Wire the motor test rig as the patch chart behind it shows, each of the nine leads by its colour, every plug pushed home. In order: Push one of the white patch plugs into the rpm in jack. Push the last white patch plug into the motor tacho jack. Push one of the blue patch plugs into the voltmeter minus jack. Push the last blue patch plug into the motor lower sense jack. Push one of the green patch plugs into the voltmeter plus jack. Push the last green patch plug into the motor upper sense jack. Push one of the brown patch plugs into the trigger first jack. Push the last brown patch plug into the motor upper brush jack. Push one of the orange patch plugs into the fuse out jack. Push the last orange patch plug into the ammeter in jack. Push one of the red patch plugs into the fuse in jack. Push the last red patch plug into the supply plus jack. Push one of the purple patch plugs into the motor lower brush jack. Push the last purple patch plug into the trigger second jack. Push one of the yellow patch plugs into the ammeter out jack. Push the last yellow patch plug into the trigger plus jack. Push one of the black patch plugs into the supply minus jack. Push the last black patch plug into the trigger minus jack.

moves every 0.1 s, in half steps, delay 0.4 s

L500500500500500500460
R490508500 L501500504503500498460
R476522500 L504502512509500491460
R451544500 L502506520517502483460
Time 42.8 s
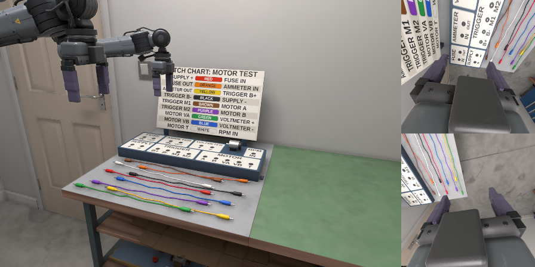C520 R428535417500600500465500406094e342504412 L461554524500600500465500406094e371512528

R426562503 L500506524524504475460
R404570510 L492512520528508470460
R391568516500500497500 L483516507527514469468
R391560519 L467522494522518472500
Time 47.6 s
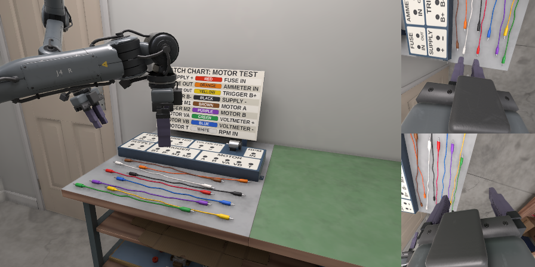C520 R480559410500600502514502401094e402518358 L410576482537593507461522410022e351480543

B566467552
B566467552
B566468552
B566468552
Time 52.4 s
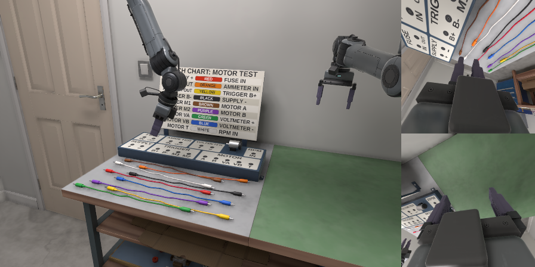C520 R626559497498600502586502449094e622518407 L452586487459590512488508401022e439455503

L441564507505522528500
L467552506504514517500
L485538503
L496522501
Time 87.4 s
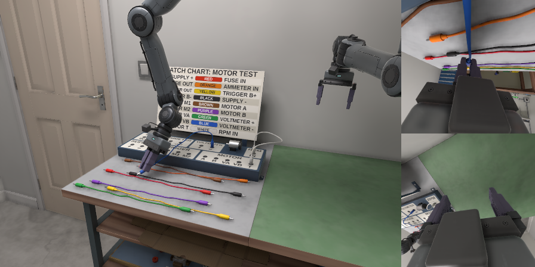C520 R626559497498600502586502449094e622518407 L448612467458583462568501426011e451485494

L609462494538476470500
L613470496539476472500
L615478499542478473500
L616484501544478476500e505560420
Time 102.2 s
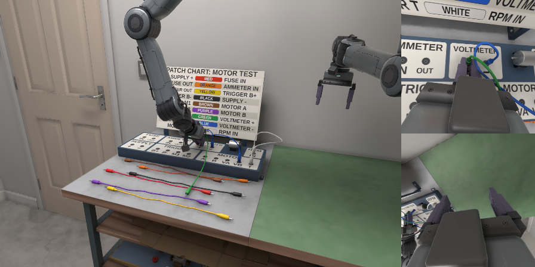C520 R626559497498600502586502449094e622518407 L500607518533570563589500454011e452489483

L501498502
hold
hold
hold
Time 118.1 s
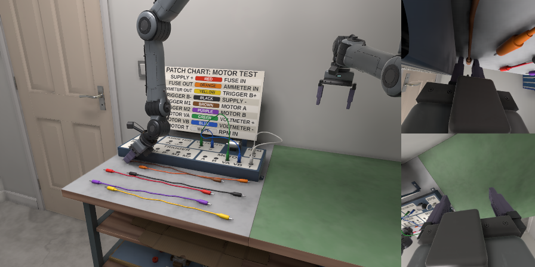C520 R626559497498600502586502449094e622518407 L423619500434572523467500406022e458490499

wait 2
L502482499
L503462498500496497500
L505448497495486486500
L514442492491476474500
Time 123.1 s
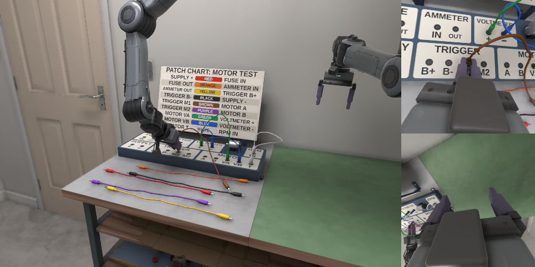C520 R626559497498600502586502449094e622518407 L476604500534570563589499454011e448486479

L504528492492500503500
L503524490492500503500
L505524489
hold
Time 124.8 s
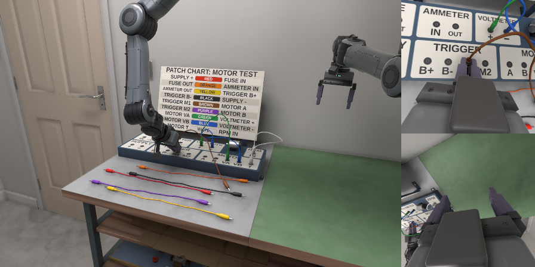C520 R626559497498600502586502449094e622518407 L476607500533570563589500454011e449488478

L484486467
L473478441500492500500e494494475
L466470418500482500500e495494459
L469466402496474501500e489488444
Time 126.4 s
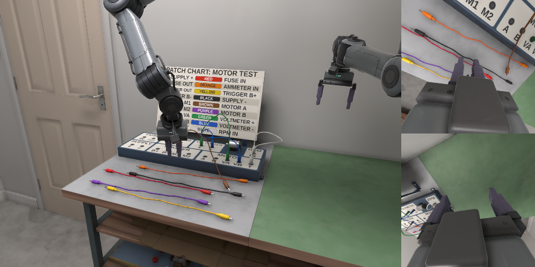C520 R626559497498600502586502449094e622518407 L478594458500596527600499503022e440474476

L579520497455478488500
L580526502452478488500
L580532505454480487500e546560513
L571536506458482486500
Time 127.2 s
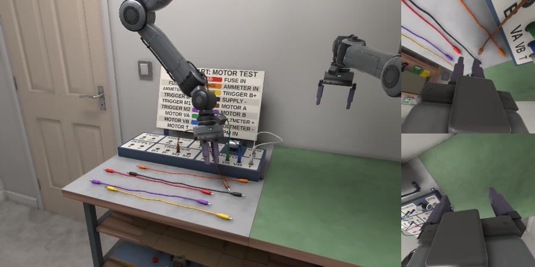C520 R626559497499600502586502449094e622518407 L511601455515592463594499535022e448483489

L503506500
L498502501500500500500
hold
L502502499
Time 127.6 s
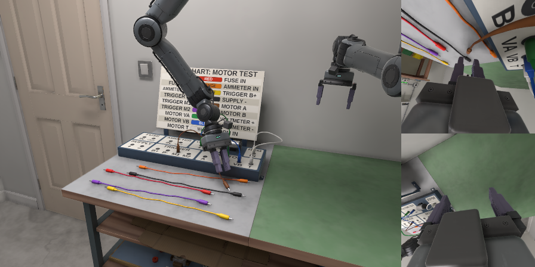C520 R626559497499600502586502449094e622518407 L520609456525581447590500543022e457493489

L506516484507502503500
L510532469512506506500
L508534470509504506500
L503526490
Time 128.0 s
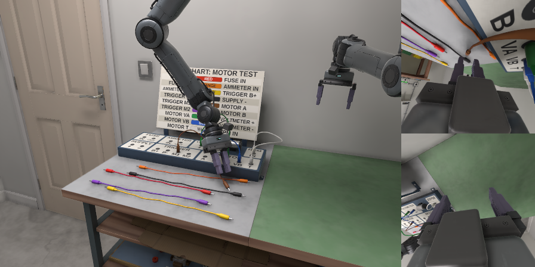C520 R626559497498600502586502449094e622518407 L520610456525581447591500542022e458494489

L500518503
L501512502
hold
hold
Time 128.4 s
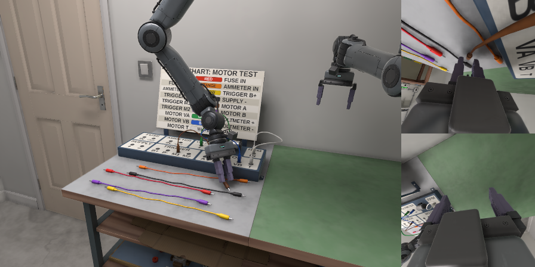C520 R626559497498600501586502449094e622518407 L522616451521585451592500540022e461497485

L500500500500500500478
L500500500
hold
hold
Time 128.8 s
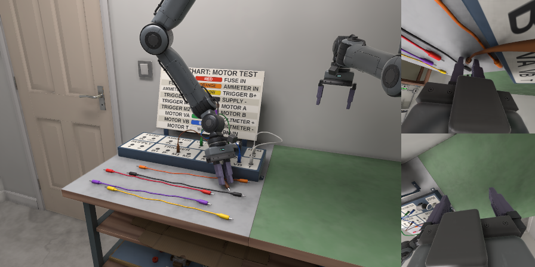C520 R626559497498600502586502449094e622518407 L522618451521585451592500540022e462499485

hold
hold
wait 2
L498480501500502500500
L497460502503506500500
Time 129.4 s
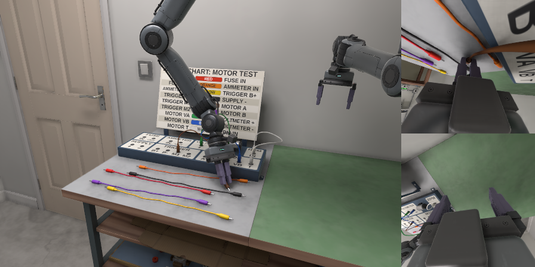C520 R626559497498600502586502449094e622518407 L522618451521585451592500540011e462499485

L489444505515516504500
L485434510526528509500
L479436515533536508500
L475446520536538506500e472464523
L472456523538538505500e475464520
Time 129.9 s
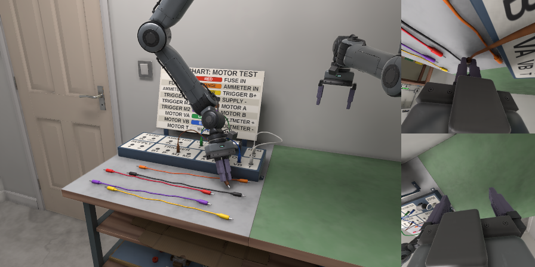C520 R626559497498600502586502449094e622518407 L522614451520585452592500538010e460496486

L473464527538538502500
L474472526536534499500
L474480526535532497500
L475484527534530496500
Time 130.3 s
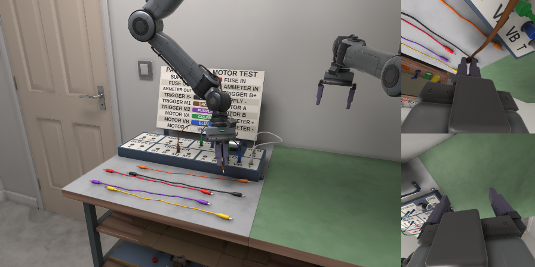C520 R626559497498600502586502449094e622518407 L517600454505595470599499514010e452488490

L475488530534530493500e493498483
L474492536536530489500e492502471
L471498543540530487500
L473502551544530483500
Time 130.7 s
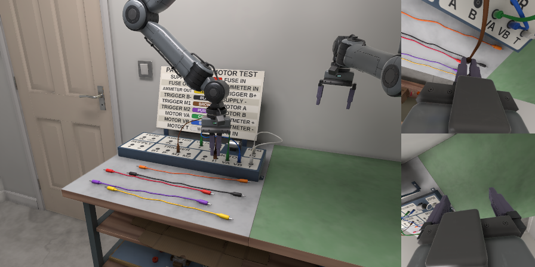C520 R626559497498600502586502449094e622518407 L511593460500600497599499487010e448481493

L477510561548522481500
L485520565548512478500
L496532570543506477500
L505538565533502481500
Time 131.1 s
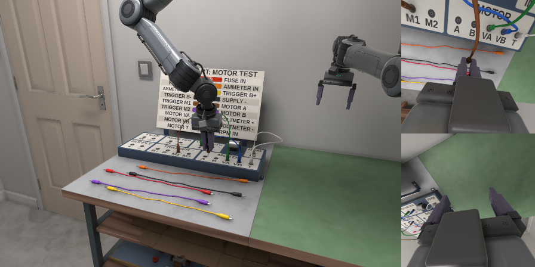C520 R626559497498600501586502449094e622518407 L506591467509597522594499465011e446481489

L510534552519500492500
L510526532
L506514515
hold
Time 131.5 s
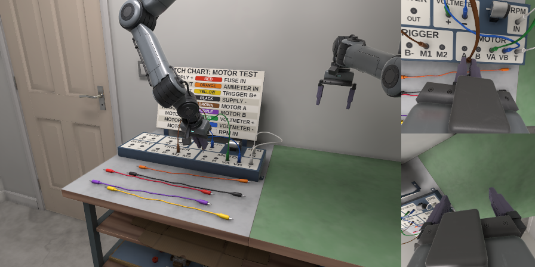C520 R626559497498600501586502449094e622518407 L502595481527582551589499454011e448485483

hold
L500500500
hold
hold
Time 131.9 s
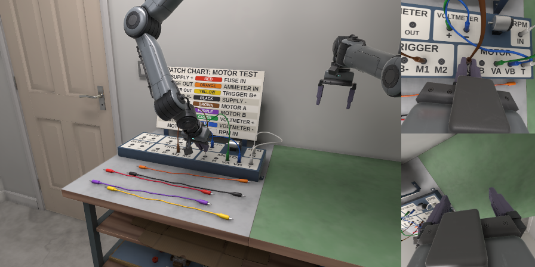C520 R626559497498600502586502449094e622518407 L504601489530576558589500454010e451490481

L501504502
L501510502
L501512502502500499500
L500510500
L500510500
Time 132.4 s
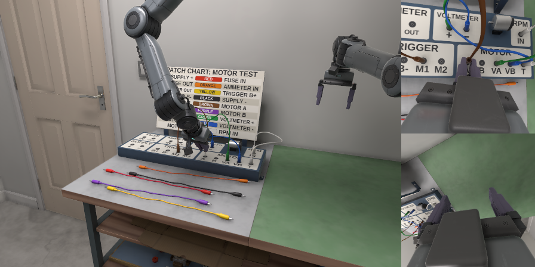C520 R626559497498600502586502449094e622518407 L503601489530576557589500454010e451490481

L500510500
L500508500498500501500
hold
hold
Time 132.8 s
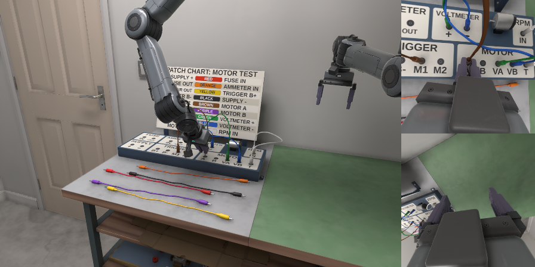C520 R626559497498600501586502449094e622518407 L504603489530576558589500454010e453491480

L500508497
L500516497498500501500
L502520496496500501500
L501522494494500502500
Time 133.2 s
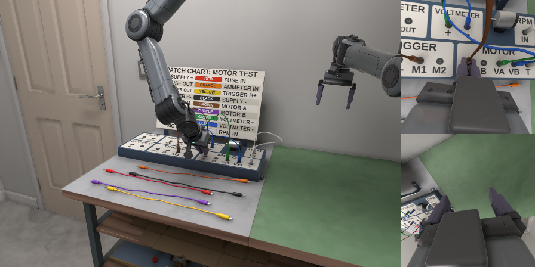C520 R626559497498600502586502449094e622518407 L504605490530576558589500454010e453492480

L501520494
L503522493
L503522493493502505500
hold
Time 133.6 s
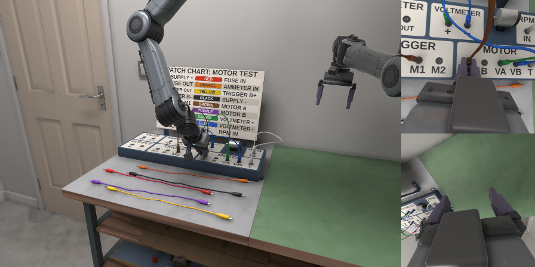C520 R626559497498600502586502449094e622518407 L504607490530576558589500454010e454493479

hold
L500510497496500501500e504502512
L500500500497500500500
L500498500
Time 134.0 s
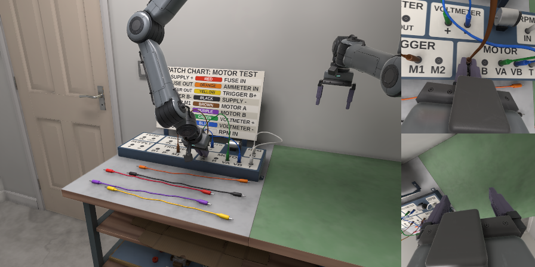C520 R626559497498600502586502449094e622518407 L504607490530576558589500454010e455493478

L500498500500500500500
hold
hold
L500498500502500499512
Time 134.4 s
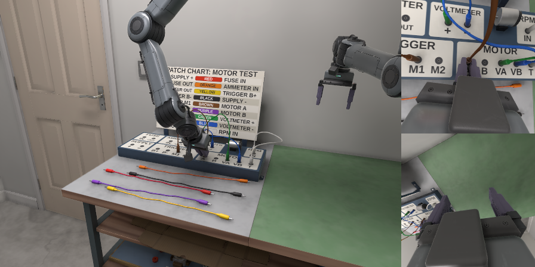C520 R626559497498600502586502449094e622518407 L504607490530576558589500454010e455493480

hold
L500498500500500500500
hold
hold
L500500500
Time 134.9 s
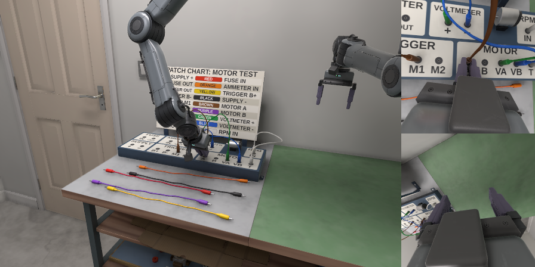C520 R626559497498600502586502449094e622518407 L504607490530576558589500454010e455493480

L496496491
L488490477
L476482456495506503500
L463474438484518509500
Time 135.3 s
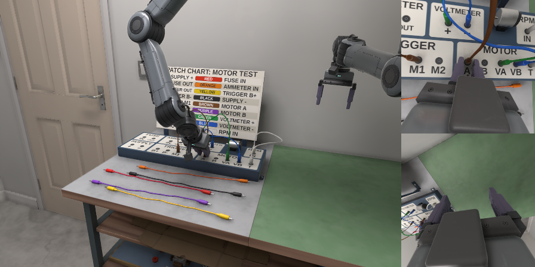C520 R626559497498600502586502449094e622518407 L504606490530576558589500454022e455493480

L452470429476526515500
L448472431472532520500
L452476436470536524500
L451480449471536525500
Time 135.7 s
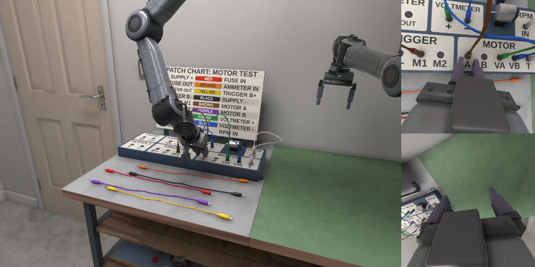C520 R626559497498600501586502449094e622518407 L501604484530577556588500452022e453491479

L451482459473536527500
L452486468475536530500
L454490477476536532500
L455492485479536532500
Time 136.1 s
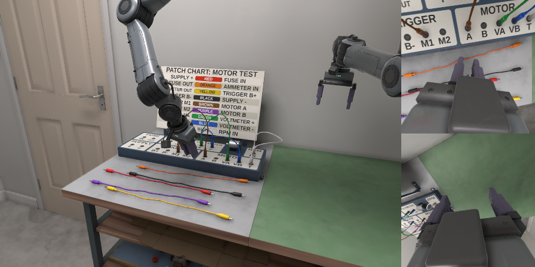C520 R626559497498600502586502449094e622518407 L490598469528590532575500433022e445479488

L454494494483536534500
L454498501484536536500
L455502510487536536500
L456504517490536537500e514510520
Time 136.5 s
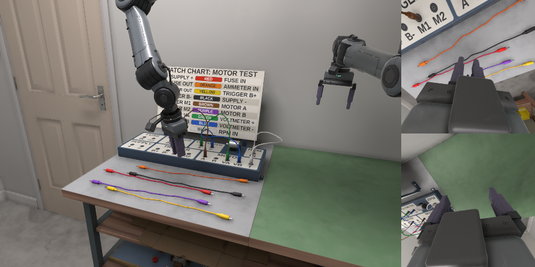C520 R626559497498600502586502449094e622518407 L480595461512599508553500415022e442469498

L456506521492536537500
L458510527495534538500
L457514533497534541500
L460518541502536540500
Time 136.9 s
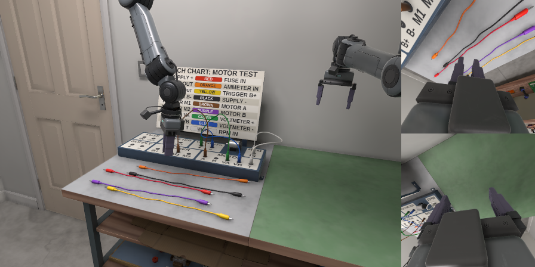C520 R626559497498600502586502449094e622518407 L469594461486599496528500404022e443466503

L461524545503536539500
L462530547505534538500
L469536546508532536500
L475544540509530530500
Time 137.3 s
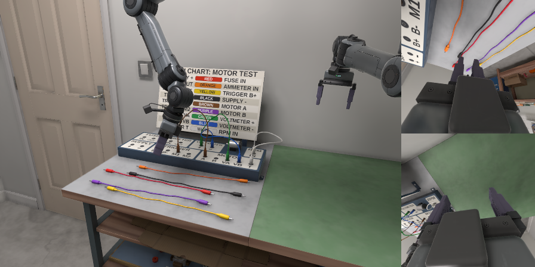C520 R626559497498600502586502449094e622518407 L459595467457590500501500400022e447472504

L482544530508520521500
L491540519504508509500
L496528508
hold
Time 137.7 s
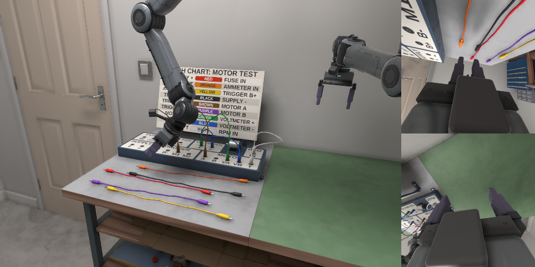C520 R626559497498600502586502449094e622518407 L451602477435574517474500403022e454485500

L500502500
hold
hold
L474520511
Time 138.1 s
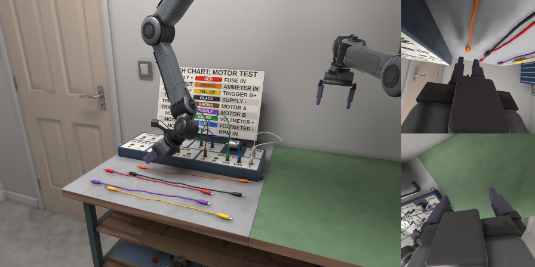C520 R626559497498600501586502449094e622518407 L448610482430567526465500406022e461494498

L452538522
L465534520
L492524506
L502518499
L500512500
